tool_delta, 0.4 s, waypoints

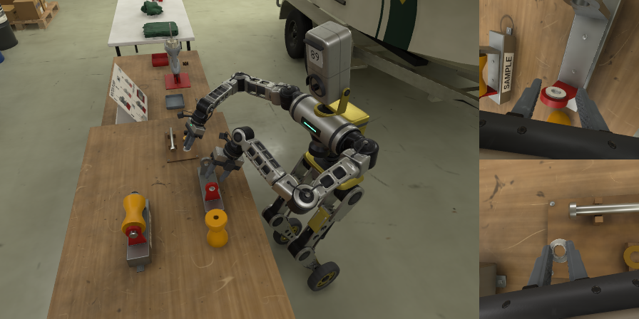R -238 899 1133, -43 87 -25, -42 5 90, 21. L -87 814 840, -50 87 -7, 84 50 22, 52. Base. Camera 961, 0 65 76, 100 -1 0

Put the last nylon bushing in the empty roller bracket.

R510433412551519485480 L609491447495549475500 B500500500
